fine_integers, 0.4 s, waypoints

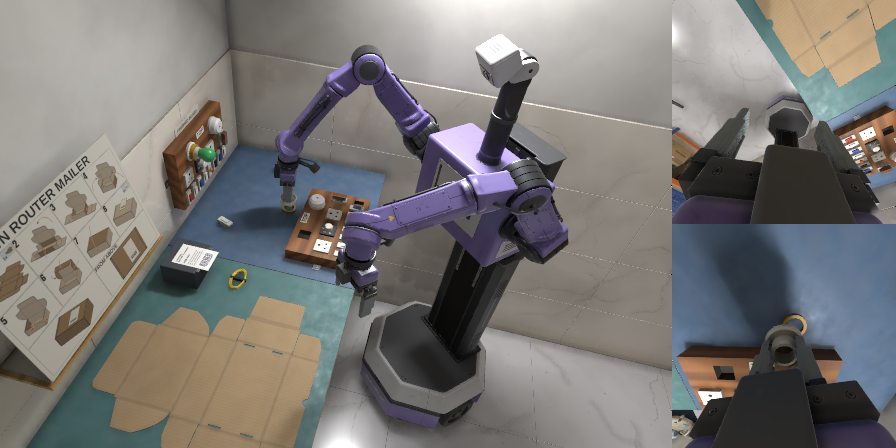R 439 -436 92, 0 -1 -100, -51 -86 0, 33. L 554 141 273, 0 0 -100, 0 -100 0, 94. Base. Camera 991 684 1162, -41 -60 -69, -86 50 7
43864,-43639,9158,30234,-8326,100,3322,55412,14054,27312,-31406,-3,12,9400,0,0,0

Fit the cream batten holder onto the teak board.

45042,-31838,9179,30348,-8077,36,15,55405,14138,27316,-31416,-8,9,9400,-39,0,8
